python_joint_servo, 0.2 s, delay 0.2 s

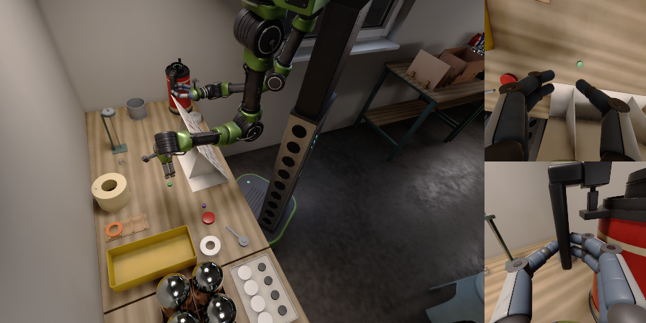R joints -18 4 68 107 -50 -25, 615 50 210, 91 41 0, 41 -91 -1, 12, tips 0 -16 145, 12 13 145, -12 13 146. L joints 63 -8 112 41 -102 98, 290 478 171, 0 0 -100, 88 -48 0, 32, tips 0 25 145, 12 -24 146, -12 -24 146. Torso joints 703. Base. Camera -265 960 1041, 27 -61 -74, -85 -51 11
right.servo_j([-0.307, 0.070, 1.179, 1.869, -0.865, -0.429])
right.gripper.move(0.012)
right.move_thumb(0.000, -0.016, 0.145)
right.move_index(0.012, 0.013, 0.145)
right.move_middle(-0.012, 0.013, 0.146)
left.servo_j([1.103, -0.143, 1.959, 0.713, -1.776, 1.705])
left.gripper.move(0.032)
left.move_thumb(0.000, 0.025, 0.145)
left.move_index(0.012, -0.024, 0.146)
left.move_middle(-0.012, -0.024, 0.146)
torso.move(0.703)
base.move(0.000, 0.000, 0.000)

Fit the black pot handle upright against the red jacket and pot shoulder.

right.servo_j([-0.307, 0.079, 1.149, 1.886, -0.872, -0.456])
right.gripper.move(0.000)
right.move_thumb(0.000, 0.009, 0.133)
right.move_index(0.012, -0.011, 0.133)
right.move_middle(-0.012, -0.011, 0.133)
